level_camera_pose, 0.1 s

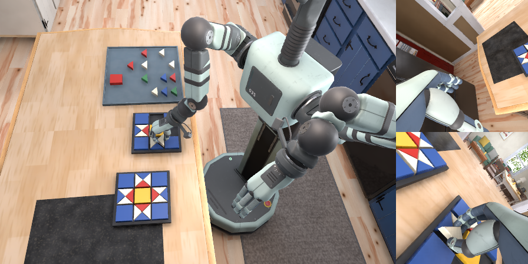R -69 970 621, 0 100 -1, -99 0 -10, 18, tips 13 25 104, 20 55 105, 5 55 105, -9 36 47. L 173 609 251, 1 100 0, 82 0 57, 81, tips 13 10 103, 18 -89 104, 3 -89 105, -11 -90 102. Base. Camera 1021, 7 82 56, 100 -8 0
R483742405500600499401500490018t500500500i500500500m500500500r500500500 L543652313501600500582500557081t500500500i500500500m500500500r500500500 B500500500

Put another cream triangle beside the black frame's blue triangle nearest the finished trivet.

R483743405500600499401499489004t501508498i500496499m500496499r500500501 L544651313500600499582501557081
